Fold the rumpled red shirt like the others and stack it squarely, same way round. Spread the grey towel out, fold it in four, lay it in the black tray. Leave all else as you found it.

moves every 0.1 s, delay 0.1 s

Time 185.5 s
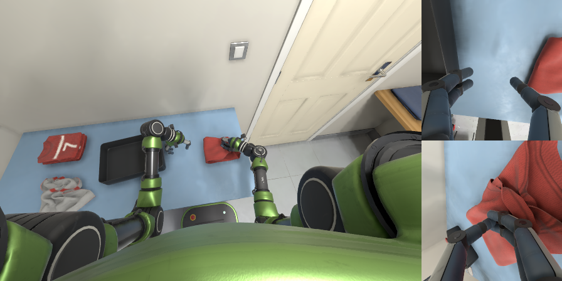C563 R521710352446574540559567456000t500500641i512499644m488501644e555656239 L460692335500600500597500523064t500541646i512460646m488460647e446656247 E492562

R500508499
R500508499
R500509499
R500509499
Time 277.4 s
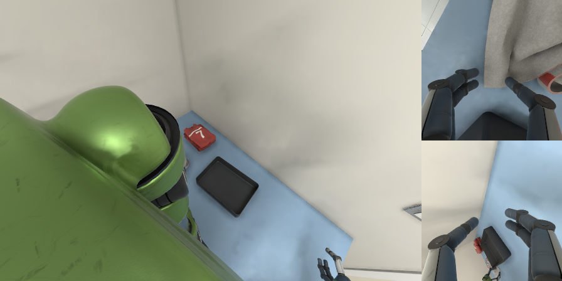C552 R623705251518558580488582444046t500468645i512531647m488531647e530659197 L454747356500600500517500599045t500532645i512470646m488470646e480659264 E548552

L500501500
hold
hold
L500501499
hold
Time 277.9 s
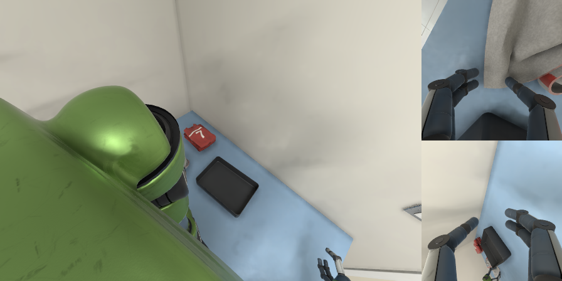C552 R623705251518558580488582444046t500468645i512531647m488531647e530659197 L454747356500600500517500599045t500532645i512470646m488470646e480659264 E548552

L499501499
hold
L499500500
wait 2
Lt500496500i500504500m500504500
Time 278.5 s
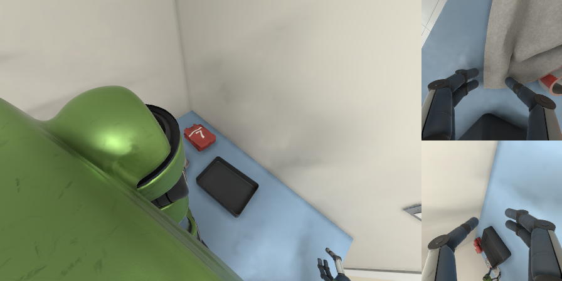C552 R623705251518558580488582444046t500468645i512531647m488531647e530659197 L454748356500600500517500599045t500532645i512470646m488470646e480659264 E548552

L500500499
Lt500496500i500504500m500504500
Lt500496500i500504500m500504500
Lt500496500i500504500m500504500
Lt500496500i500504500m500504500
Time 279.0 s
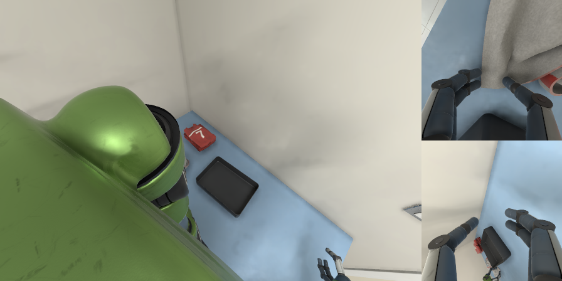C552 R623705251518558580488582444046t500468645i512531647m488531647e530659197 L454748356500600500517500599033t500526645i512476646m488476646e480659264 E548552

Lt500496500i500504500m500504500
Lt500496500i500504500m500504500
L500501500t500496500i500504500m500504500
L500502500t500496500i500504500m500504500
Lt500496500i500504500m500504500
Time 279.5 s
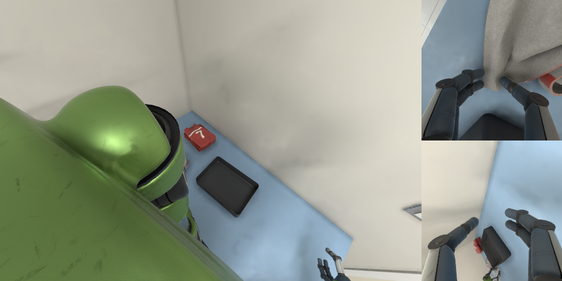C552 R623705251518558580488582444046t500468645i512531647m488531647e530659197 L454748356500600500517500599023t500521645i512481646m488481646e480659264 E548552

Lt500496500i500504500m500504500
L499501499t500496500i500504500m500504500
Lt500496500i500504500m500504500
L499502499t500496500i500504500m500504500
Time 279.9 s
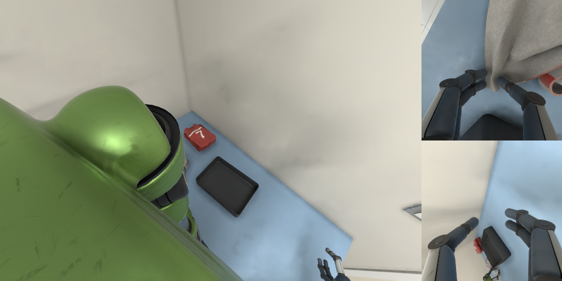C552 R623705251518558580488582444046t500468645i512531647m488531647e530659197 L454748356500600500517500599014t500516645i512485646m488485646e480659265 E548552

Lt500496500i500504500m500504500
Lt500496500i500504500m500504500
Li500504500m500504500
Lt500498500i500505500m500505500
Lt500501500i500506500m500505500
Li500506499m500506499
Li500507499m500507499
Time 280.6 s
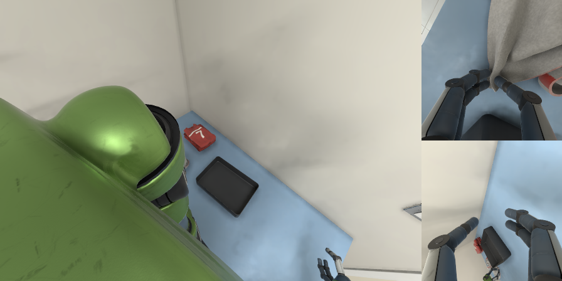C552 R623705251518558580488582444046t500468645i512531647m488531647e530659197 L454748356500600500517500599006t500515645i512491647m488492647e480659265 E548552

Li500507499m500507499
Li500507499m500507499
L500502500i500503499m500503499
Lt500487495i500511495m500511495
Lt500476488i500520489m500519489
Lt500469482i500525485m500525485
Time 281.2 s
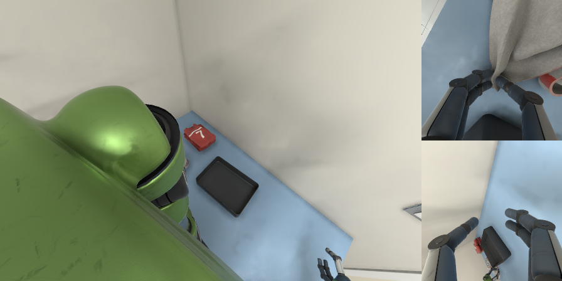C552 R623705251518558580488582444046t500468645i512531647m488531647e530659197 L454748356500600500517500599001t500513645i512494647m488495647e480659265 E548552

Lt500472484
Li500523487m500522487
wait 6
L500497499
L499492499
L499485500
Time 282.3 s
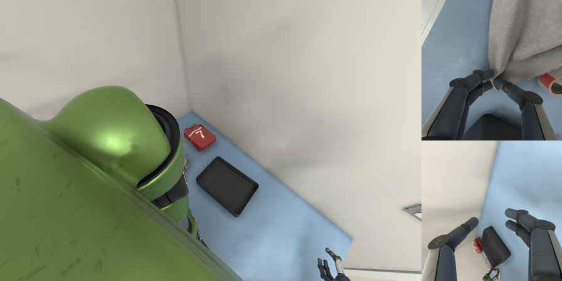C552 R623705251518558580488582444046t500468645i512531647m488531647e530659197 L454748356500600500517500599000t500513644i512495646m488496646e480659265 E548552

L498477502
L497469503
L496463503
L495460502
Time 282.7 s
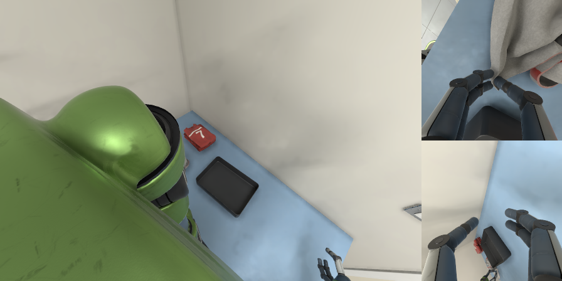C552 R623705251518558580488582444046t500468645i512531647m488531647e530659196 L453740357500600500517500599000t500512644i512495646m488496646e481659263 E548552

L495458502
L495458502
L495458502
L496458502
